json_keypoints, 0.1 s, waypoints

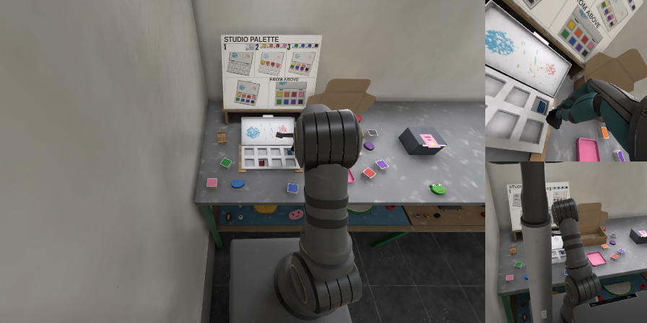R 549 -74 107, 0 1 -100, 93 -38 0, 0, tips 12 33 105, 17 42 105, 3 44 105. Base. Head -1 54. Camera 13 157 731, 59 -2 -81, -2 -100 0
{"arm": {"points": [549.3, -74.7, 227.3, 540.1, -70.2, 107.3, 558.7, -77.7, 107.2], "thumb": [12.4, 32.9, 105.0], "index": [17.3, 42.2, 105.4], "middle": [3.0, 44.0, 105.3]}, "base": [0.0, 0.0, 0.000], "head": [-0.025, 0.942]}

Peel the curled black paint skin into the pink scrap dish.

{"arm": {"points": [526.5, -183.7, 207.3, 518.3, -178.0, 87.3, 535.0, -188.9, 87.3], "thumb": [14.1, 43.5, 101.8], "index": [16.8, 37.6, 103.6], "middle": [3.3, 41.2, 103.6]}, "head": [-0.036, 0.937]}
